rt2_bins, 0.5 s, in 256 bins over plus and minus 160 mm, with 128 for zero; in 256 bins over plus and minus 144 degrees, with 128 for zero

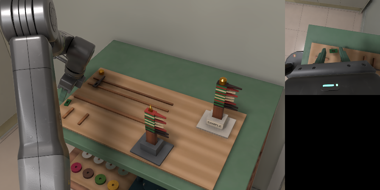R 591 287 881, -3 46 -89, 100 6 0, 43. Base. Camera -165 -300 1655, 70 26 -66, 31 -95 -4

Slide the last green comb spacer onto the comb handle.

0 129 130 123 128 128 128 154 128 128 128
